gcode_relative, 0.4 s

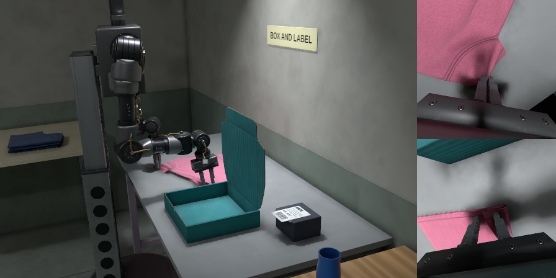R 366 -200 20, 14 2 -99, -98 -14 -14, 31. L 173 80 21, 5 -5 -100, -78 -62 -1, 4. Base. Camera 22 -1912 781, 19 93 -30, 98 -22 -4

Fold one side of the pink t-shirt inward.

T2 G91 G1 X6.2 Y3.8 Z11.2 A-1.2 B-2.7 C-3.6 S0.0
